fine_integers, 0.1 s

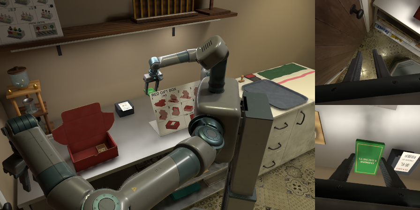R 513 -595 1049, 21 -23 -95, 74 67 0, 69. L 631 467 1240, 26 -3 -97, -14 -99 -1, 30. Base. Camera 65 881 1871, 22 -82 -52, -97 -25 -3
51268,-59472,104882,11571,26008,-1892,6893,63060,46686,123952,30943,-2152,4089,3008,0,0,0

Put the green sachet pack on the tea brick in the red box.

57383,-51385,105037,11473,26028,-1766,6724,63055,46691,123967,30934,-2154,4095,3007,-1,17,3
